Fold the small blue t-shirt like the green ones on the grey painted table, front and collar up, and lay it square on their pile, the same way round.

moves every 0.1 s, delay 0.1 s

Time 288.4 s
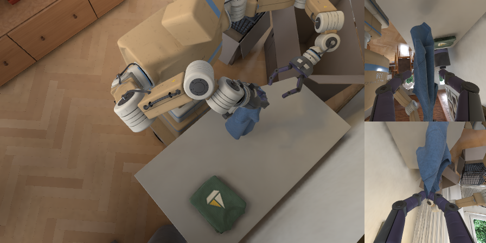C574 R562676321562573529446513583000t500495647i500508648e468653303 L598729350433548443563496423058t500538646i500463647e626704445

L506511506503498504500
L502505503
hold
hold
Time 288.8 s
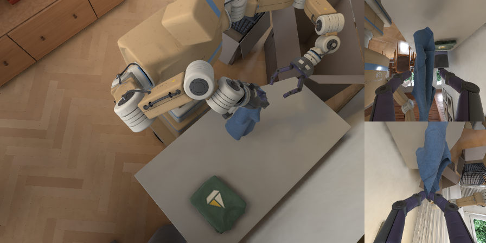C574 R562676321562573529446513583000t500495647i500508648e468653303 L600732351433547443565500424059t500538646i500463647e626705447

hold
hold
R499499499500503500500 L498498500500499500500
R499498496501506500500 L498497498500497499500t500499500i500502500
R500498493502509501500 L498496497501495499500i500501500
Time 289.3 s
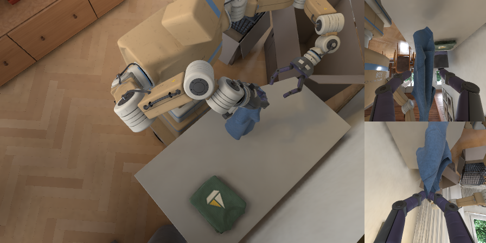C574 R562676320563573528447513584000t500495647i500508648e468653303 L600732351433547442565500424059t500538646i500463647e626705447

R500499490503512501500 L497495496501493499500
R500499490503513501500 L496495495501493499500t500496500i500506499
R500499490503513500500 L496495494501493499500t500499500i500501500
R500499490503513501500 L496496494501493499500t500496500i500506499
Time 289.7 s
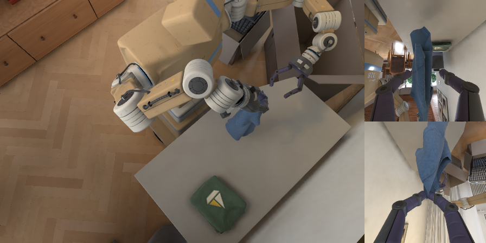C574 R563676317566573521460509591000t500495647i500508648e468653302 L599731350439548438571500430056t500537646i500464647e626705449

R500499490504513501500 L496496494501492499500t500499500i500499500
R500498490503514501500 L495495494501492499500
R500499490503514501500 L495496494501493499500i500498500
R500498490503513501500e501496505 L495496493501493499500
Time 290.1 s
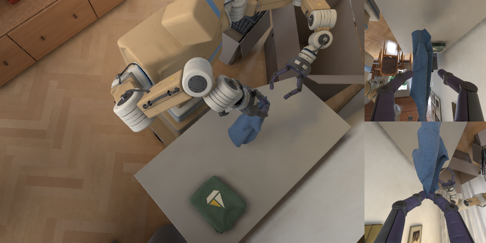C574 R564676311568573510481504598000t500495647i500508648e469652303 L598729347447551432579500439052t500535646i500466646e625705450

R500498490503513500500e500495506 L495496493501493499500t500499500i500501500
R500498490503513500500e501496506 L494495493501493499500t500496499i500507499
R500499490503514501500e503496508 L493496493501493499500t500500501i500500501
R501499490503514501500e504496508 L494496492501492499500t500497500i500505500
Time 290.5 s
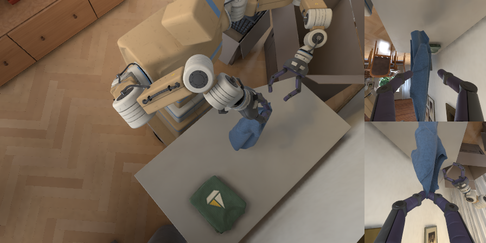C574 R564675307568573501500499600000t500495647i500508648e468650306 L597728343455552427585500447047t500532645i500469646e626705449

R501499491502513500500e505497507 L494496491501492499500t500500501i500499501
R500499490501513499500e503497507 L493496491501493499500
R500499490501514499500e503496509 L492496490501493499500
R500498490502514499500e505496510 L491496490501492499500
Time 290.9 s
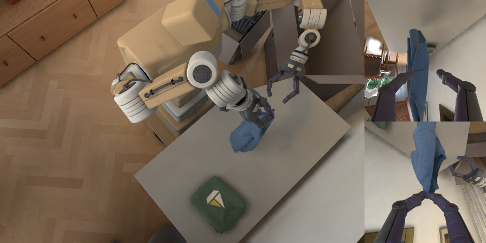C574 R565676302567573490519496598000t500496647i500508648e469649309 L595728340464554424590500457047t500532646i500469647e626703446

R500498491502513500500 L491496490501492500500t500499500
R500499490502513500500 L491496489501492500500
R501499491501514499500 L490497488501493499500i500501500
R500498490501514499500 L490497488501493499500e500491481
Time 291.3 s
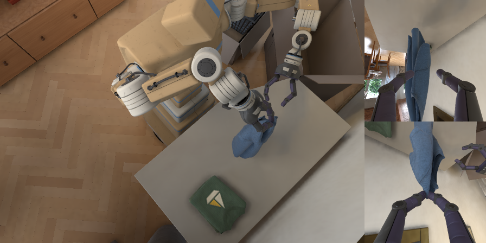C574 R566675298565574480537493592000t500496646i500508648e472648313 L592727335473555421595500468047t500532647i500469647e626701440

R500498491501513500500e509497515 L489496488501492500500t500499500e500489481
R500499491502514500500e510497517 L489496488501492500500
R500499491502513499500e511498516 L489497488501493499500
R500499492501511499500e510500513 L491498490501494499500
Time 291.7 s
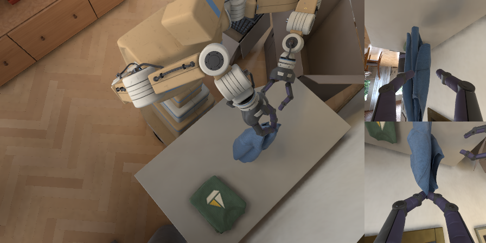C574 R567675294560574469555491583000t500496646i500508648e476646319 L588726330482557420598500478045t500531647i500469647e626697431

R500499494500508499500e508500510 L493498492500495500500
L495498496
R498499500500501500500
hold
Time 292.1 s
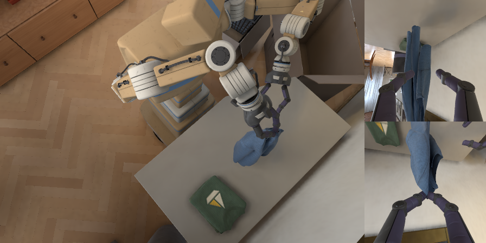C574 R567675291557574464562490578000t500496646i500508648e477646322 L586726327486557419599500483045t500531647i500469647e625695428

hold
hold
hold
R497499500
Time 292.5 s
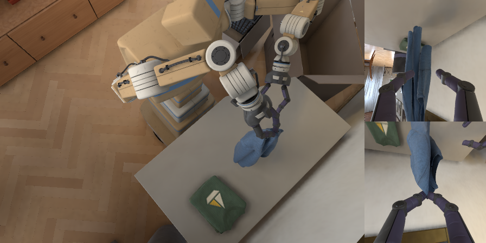C574 R567675291557574464562490578000t500496646i500508648e477646322 L586726327486557419599500483045t500531647i500469647e625695427

R496499499
hold
hold
hold
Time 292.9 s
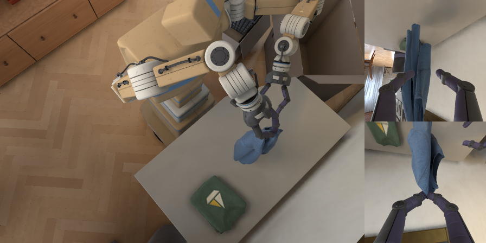C574 R567675291557574464562490578000t500496646i500508648e477646321 L586726327486557419599500483045t500531647i500469647e625695427

hold
hold
hold
hold
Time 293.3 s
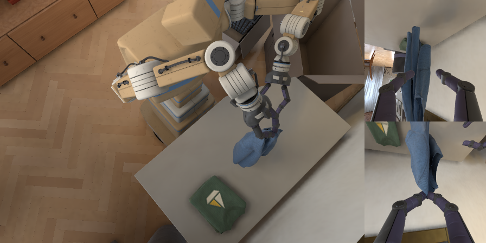C574 R567675291557574464562490578000t500496646i500508648e477646321 L586726327486557419599500483045t500531647i500469647e625695428

hold
hold
hold
hold
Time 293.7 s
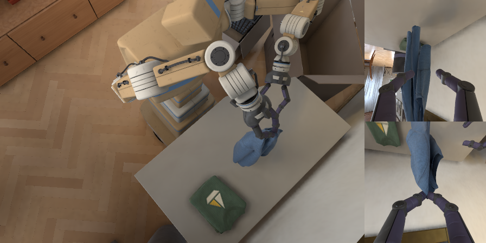C574 R567675291557574464562490578000t500496646i500508648e477646321 L586726327486557419599500483045t500531647i500469647e625695428

hold
hold
L498499497
L496501493501500500500t500502500i500499500
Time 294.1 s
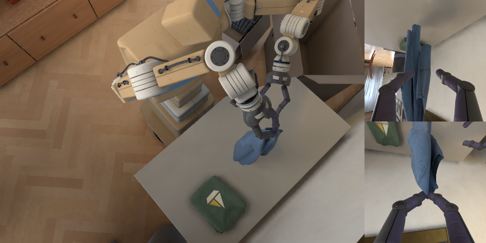C574 R567675291557574464562490578000t500496646i500508648e477646321 L586726327486557419599500483045t500531647i500469647e625695427

L495503488
L494505485t500503500i500497500
L494505484
L494505483t500503500i500496500
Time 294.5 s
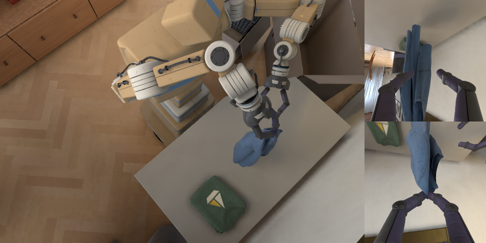C574 R567675291557574464562490578000t500496646i500508648e477646321 L585728322486558419599500483049t500533646i500468647e624696421

L494505483
L494504483t500503500i500496500
L494503483500500499500
L495502483
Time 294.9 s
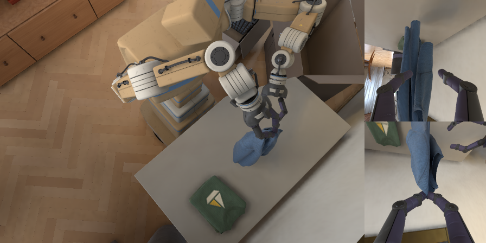C574 R567675291557574464562490578000t500496646i500508648e477646321 L582730315486558420599500483056t500536646i500464647e623697413

L495502483
L495502482
L495501482
L496500483
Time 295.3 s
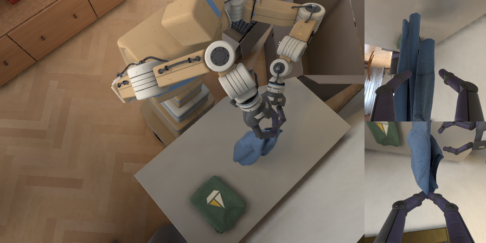C574 R567675291557574464562490578000t500496646i500508648e477646322 L581732307486558420599500483058t500537646i500463647e620698407

L497499486
L498499490
L498499495
hold
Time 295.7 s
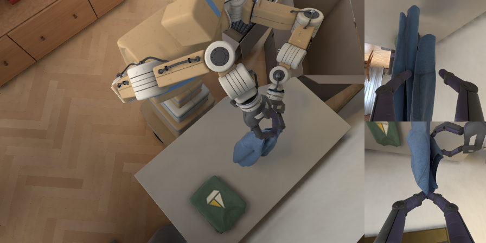C574 R567675291557574464562490578000t500496646i500508648e477646322 L580732301486558420599500483058t500537646i500463647e618698403

hold
hold
hold
hold
hold
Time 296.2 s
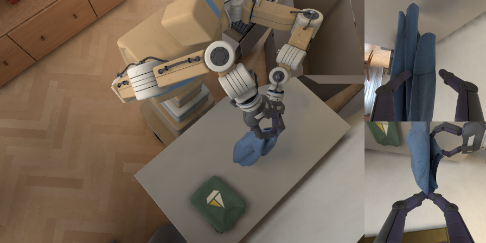C574 R567675291557574464562490578000t500496646i500508648e477646321 L580732301486558420599500483058t500537646i500463647e618698403

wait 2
Lt500494500i500505500
hold
Lt500494500i500505500
Lt500494500i500506500
Lt500494500i500506500
